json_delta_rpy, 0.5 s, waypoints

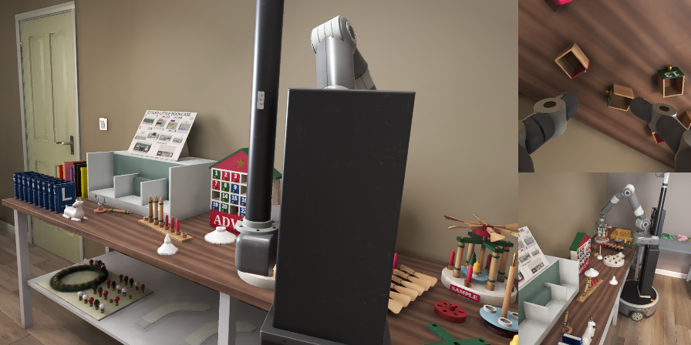R 543 -101 199, 16 5 -98, -32 95 0, 53, tips 0 -40 176, 30 125 157, 0 37 178, -30 123 158. Base. Camera -684 -17 517, 95 27 -16, 28 -96 5

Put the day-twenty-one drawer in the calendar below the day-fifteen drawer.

{"arm": {"position": {"x": 38.4, "y": 1.8, "z": -20.6}, "rotation": {"roll": 2.0, "pitch": -9.6, "yaw": 31.0}, "grip": 0.40, "thumb": {"thumb_x": 0.0, "thumb_y": -3.0, "thumb_z": 0.0}, "index": {"index_x": 0.0, "index_y": 0.6, "index_z": 0.5}, "middle": {"middle_x": 0.0, "middle_y": 4.0, "middle_z": 0.0}, "ring": {"ring_x": 0.0, "ring_y": 2.6, "ring_z": -2.6}}}
